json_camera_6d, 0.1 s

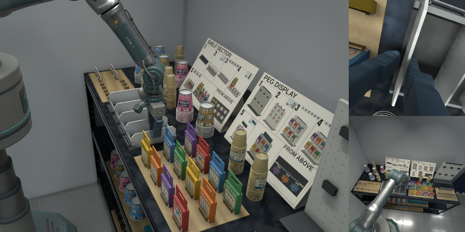R -78 65 1262, -3 86 51, -39 -48 79, 13. Base. Camera 746, 2 -86 -51
{"arm": {"position": [-0.078, 0.065, 1.262], "rotation": [-0.921, 0.172, -0.349, -0.388, -0.477, 0.789], "gripper": 0.013}, "base": [0.000, 0.000, 0.000]}

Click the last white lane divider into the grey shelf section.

{"arm": {"position": [-0.079, 0.041, 1.251], "rotation": [-0.921, 0.172, -0.348, -0.387, -0.477, 0.789], "gripper": 0.013}, "base": [0.000, 0.000, 0.000]}
